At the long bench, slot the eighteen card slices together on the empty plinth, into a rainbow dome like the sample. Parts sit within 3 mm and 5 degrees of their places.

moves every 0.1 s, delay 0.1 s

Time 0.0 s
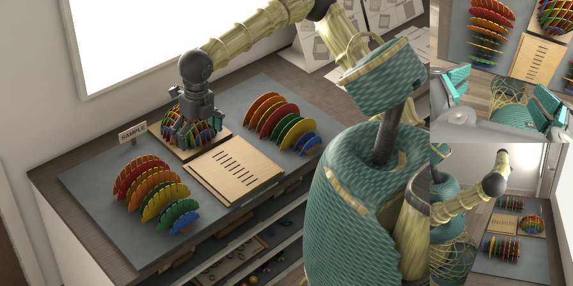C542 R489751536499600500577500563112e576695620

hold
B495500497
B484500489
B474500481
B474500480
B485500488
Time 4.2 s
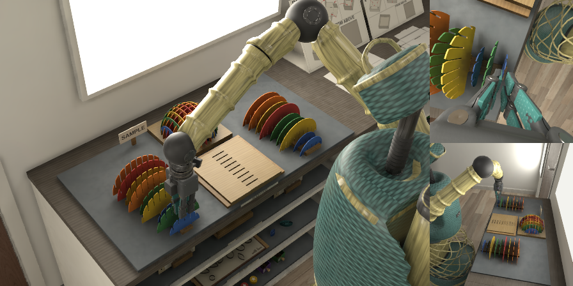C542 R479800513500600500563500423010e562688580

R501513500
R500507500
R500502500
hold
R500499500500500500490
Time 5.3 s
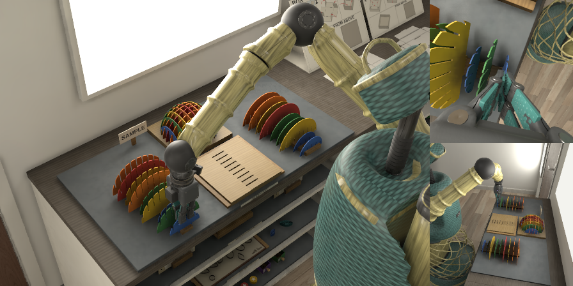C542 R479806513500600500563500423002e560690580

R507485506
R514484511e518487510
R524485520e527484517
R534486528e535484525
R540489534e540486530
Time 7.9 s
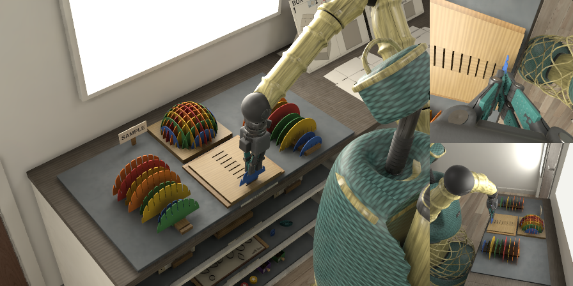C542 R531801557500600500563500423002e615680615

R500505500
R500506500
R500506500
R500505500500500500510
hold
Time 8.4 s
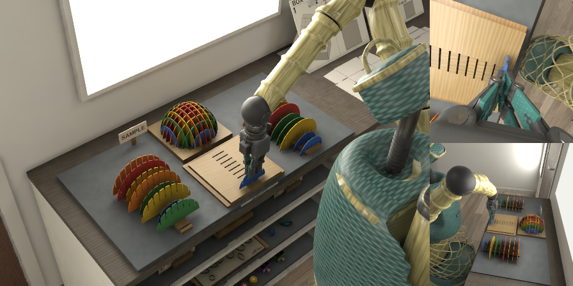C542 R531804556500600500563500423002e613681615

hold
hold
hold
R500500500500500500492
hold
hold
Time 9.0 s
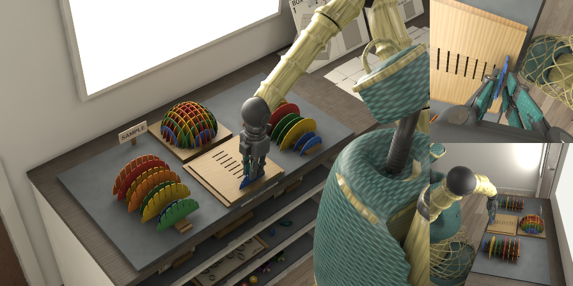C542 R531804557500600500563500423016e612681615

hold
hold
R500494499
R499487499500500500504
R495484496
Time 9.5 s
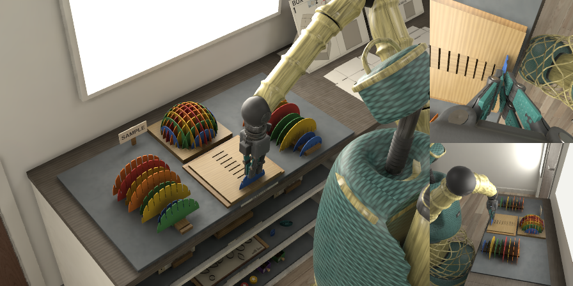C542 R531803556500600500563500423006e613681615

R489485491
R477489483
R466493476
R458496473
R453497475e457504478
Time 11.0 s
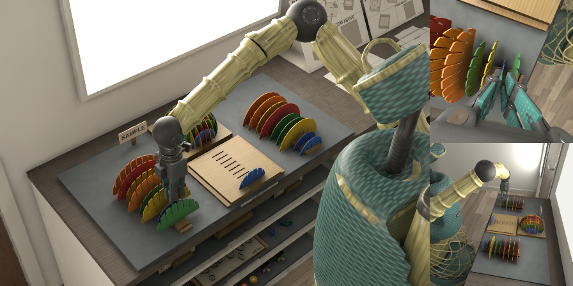C542 R470797525501600500563499423010e562692585

R499506499
R500502500
R500500500500500501500
hold
hold
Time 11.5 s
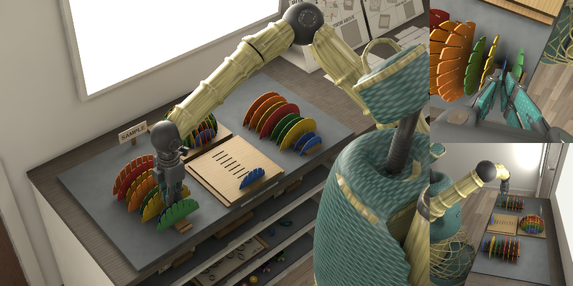C542 R470799524500600500563500423010e561693585

R500503501
R500507501
R500512500
R500514500
R500513500
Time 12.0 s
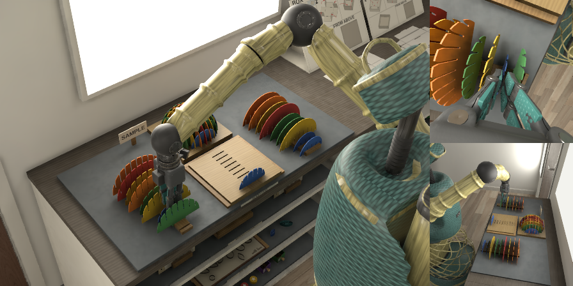C542 R469802525500600500563500423010e561694585

R500510500
hold
hold
R501500499500500500490
hold
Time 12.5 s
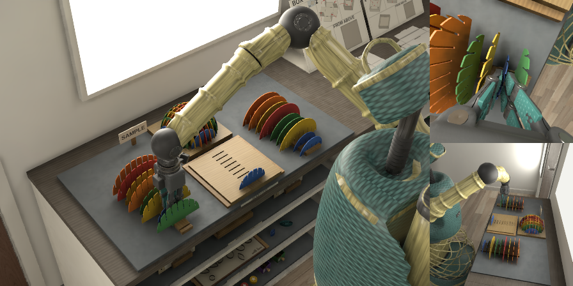C542 R470806525500600500563500423009e559696586

R500500500
hold
R500499500
R500493500
R501486501
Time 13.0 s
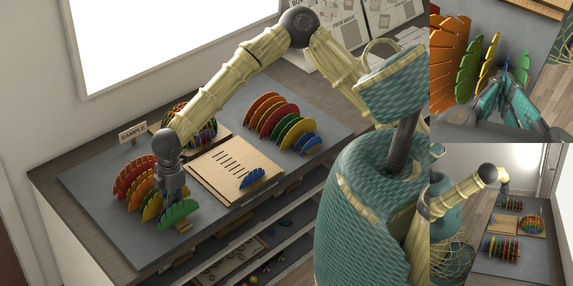C542 R470805525500600500563500423002e560696586

R507478506e513487504
R514473512e521483509
R522467520e530480517
R527466527e536481522
R526469536e539484526
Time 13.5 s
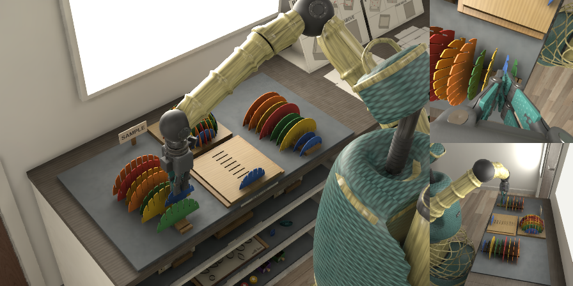C542 R477792531499600500563500423002e568689590

R523474543
R518482550
R513491554
R509498556
R508503555
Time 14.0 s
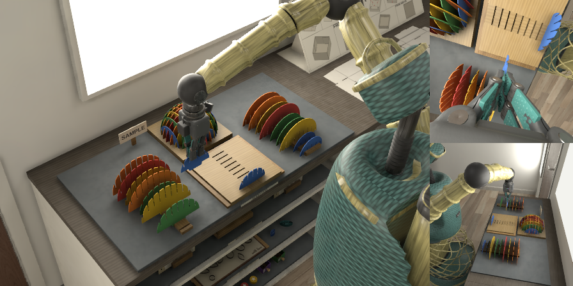C542 R487781556499600499563500423002e588685605

R513509553e525508524
R519515549e528508523
R526521543e529509523
R530526536
R526526526
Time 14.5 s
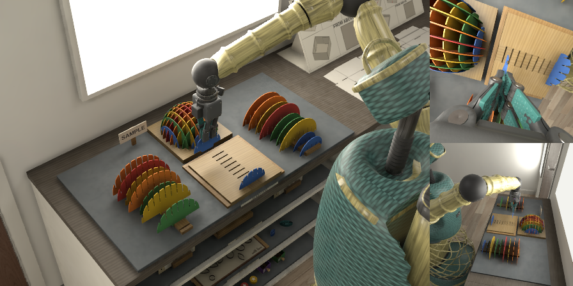C542 R499791585499600500563500423002e606692621

R520523517
R511517508
R503512502
R500507500
hold
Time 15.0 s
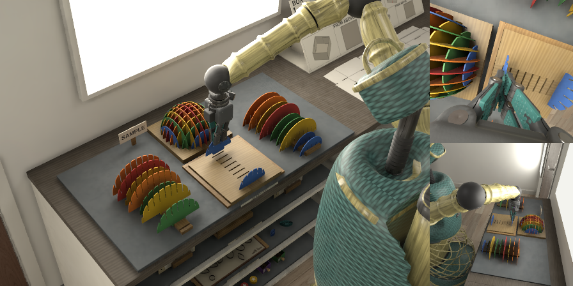C542 R504799589500600500563500423002e609695625

hold
hold
hold
R500502499
R500503499
R500505500
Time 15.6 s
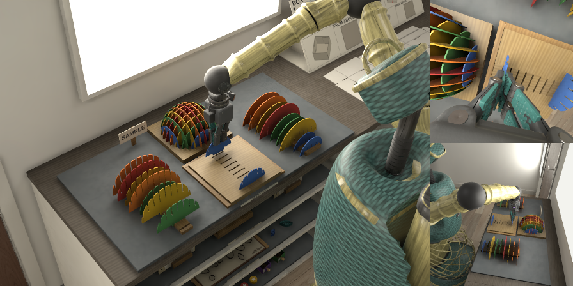C542 R504800589500600500563500423002e609695625

R500505500
R500506500
R500505499
R500505499
R500506500500500500510
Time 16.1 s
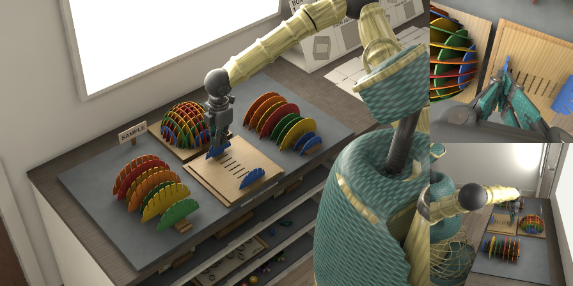C542 R504802589500600500563500423002e608696625

hold
hold
hold
hold
R500500500500500500492
hold
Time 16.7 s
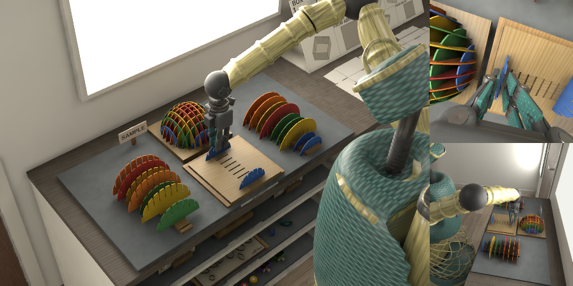C542 R504804589500600500563500423016e607697626

hold
hold
R500493500
R499487499500500500504
R495482496
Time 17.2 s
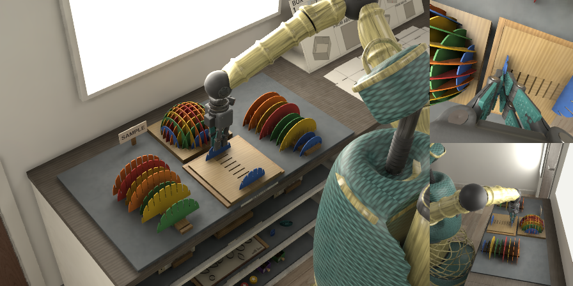C542 R504802589500600500563500423006e608696625

R490481491
R480482481
R472484471
R472486460e469491477
R477488454e470489474
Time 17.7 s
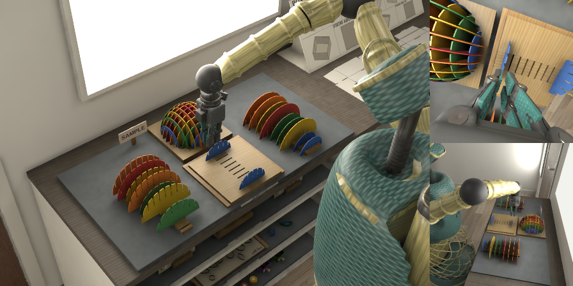C542 R496794582500600500563500423010e602693620

R485491449e474489474
R492495447e478489476
R498498445e480489476
R500499445
R496500446
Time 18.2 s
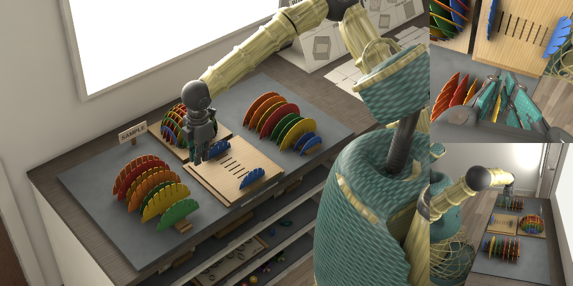C542 R489790551500600500563500422010e585686603

R490500447
R482500450
R475500454e469502468
R472501464
R474503474
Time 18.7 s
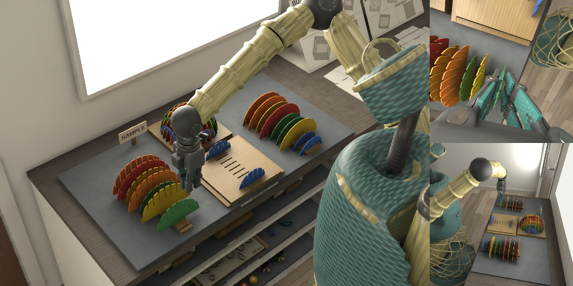C542 R480790525500600500563500423010e569686587

R483506486
R493509494
R499506499
hold
hold
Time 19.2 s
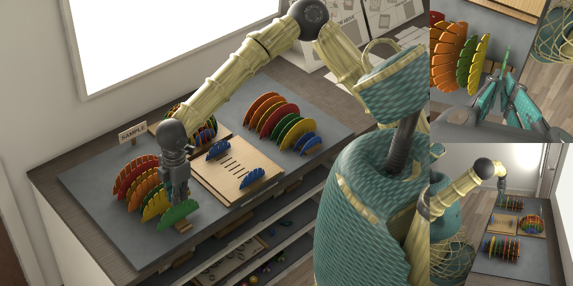C542 R474793519500600500563500423010e564689584

hold
R500504500
R500508500
R500512499
R501514499
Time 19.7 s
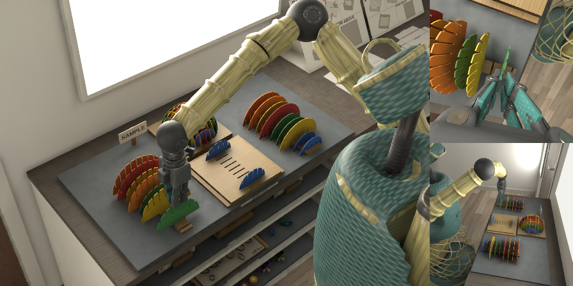C542 R474795519500600500563500423010e564690584

R501512499
R501509499
hold
R500502500
hold
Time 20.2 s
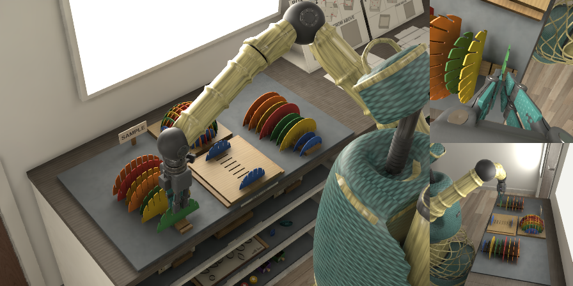C542 R474800519500600500563500423010e562692584

R500500500500500500490
hold
hold
hold
R500496500
R500490500e504494498
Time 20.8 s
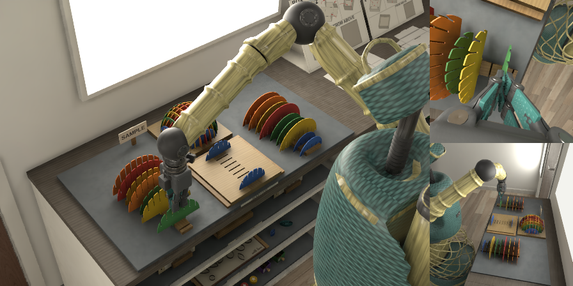C542 R474800519500600500563500423001e562692584

R504486503
R510484508
R519485516
R530487525
R538490531e537485527
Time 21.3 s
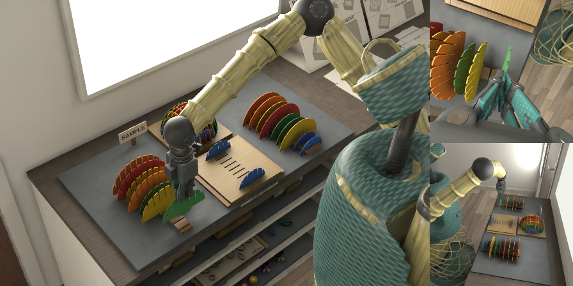C542 R482792525499600500563500423002e572686590

R542492533e541485527
R543494533
R544497533
R544499534
R544499534
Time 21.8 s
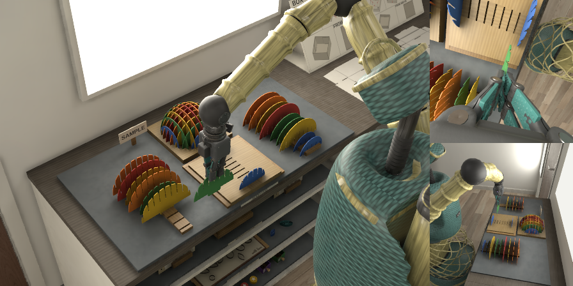C542 R506790543499600500563500423002e595681605

R543499534e547495522
R542500534
R536502529
R527505522
R516508513
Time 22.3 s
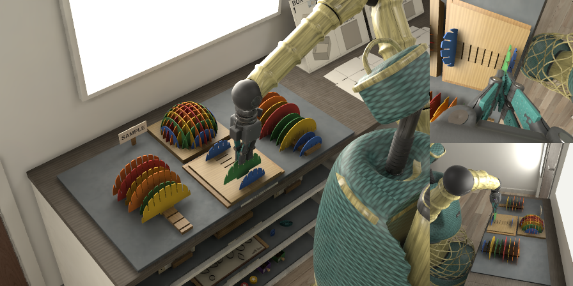C542 R526790559499600500563500423002e618680616

R506510505
R501509501
hold
R500500500
hold
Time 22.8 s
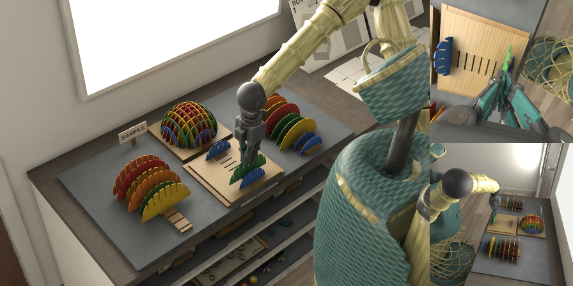C542 R528794561500600500563500423002e618681617

hold
R500501500
R500503499
R499505499
R499506500
R500506500
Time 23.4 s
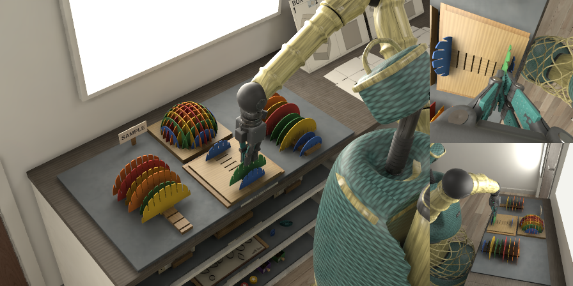C542 R527795561500600500563500423002e617682618

R501506500
R500505500
R500505500500500500510
R500504500
hold
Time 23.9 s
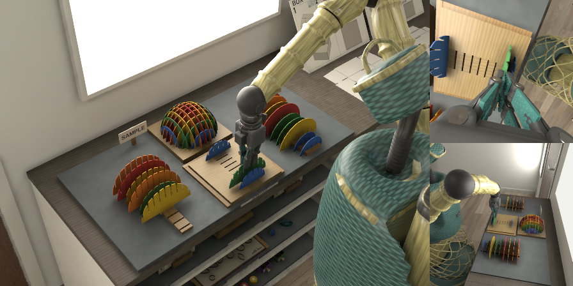C542 R527798561500600500563500423002e616683618

hold
R500500499501500500505
hold
R500500499500500500497
R500500500
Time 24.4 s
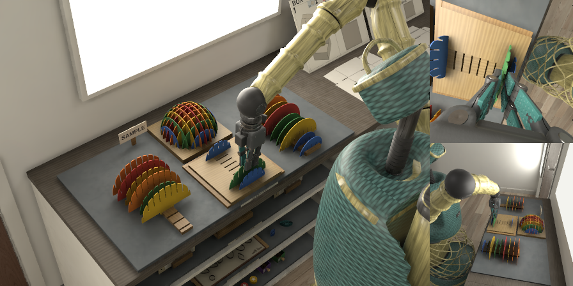C542 R527798560500600501563501423008e616682618

hold
hold
R500499500
R500494500
R499489499500500500504
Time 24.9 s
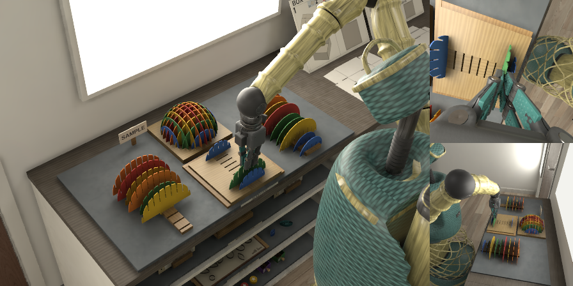C542 R528797561500600500563500423006e616682618

R497485497
R492485494
R481488486
R471493479
R461496477
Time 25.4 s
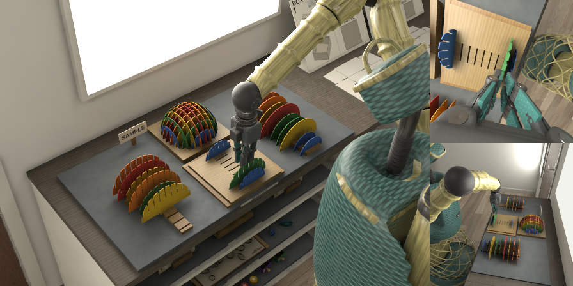C542 R522791556500600500563500423010e614681615

R455497480e459502481
R451498486
R449498491
R449499496
R448501498
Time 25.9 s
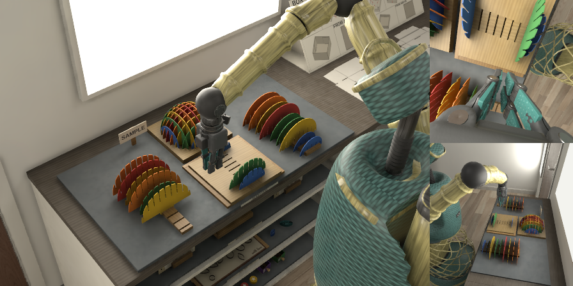C542 R497790548501600500563500423010e593683606

R449501496
R449501491e464514481
R452500484e464512476
R456500479e465512475
R464501478e471511477
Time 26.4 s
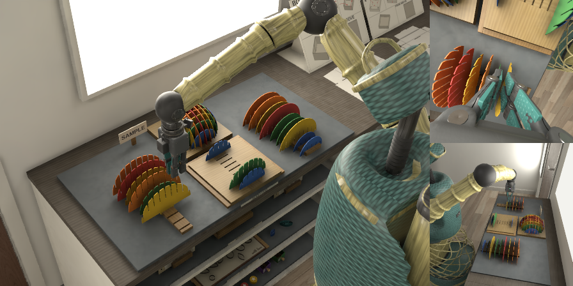C542 R470790543501600500563500423010e572692597

R473503481e477509481
R485506488e486507489
R494508495e494504496
R499506500
hold
